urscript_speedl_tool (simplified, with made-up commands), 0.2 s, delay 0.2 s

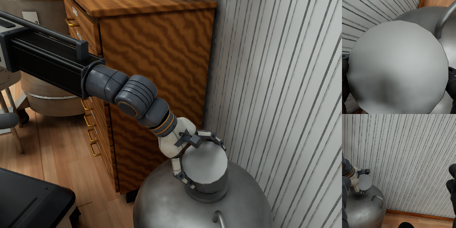R -158 149 174, 92 7 39, 39 -31 -87, 126, tips 0 -75 146, 12 74 147, -12 74 147. L 93 437 443, 63 77 3, -59 50 -64, 93, tips 0 54 148, 12 -57 148, -12 -55 149. Camera 1028, 2 55 83, 100 -3 0

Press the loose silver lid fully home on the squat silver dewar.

right: speedl(in_tool([0.000, 0.000, 0.000, 0.00, 0.00, 0.00]), a=5)
right: rq_move(0)
right: set_thumb([0.000, 0.000, 0.000])
right: set_index([0.000, 0.000, 0.000])
right: set_middle([0.000, 0.000, 0.000])
left: speedl(in_tool([-0.001, -0.019, -0.007, -0.13, 0.06, -0.11]), a=5)
left: rq_move(97)
left: set_thumb([0.000, 0.000, 0.000])
left: set_index([0.000, 0.000, 0.000])
left: set_middle([0.000, 0.000, 0.000])
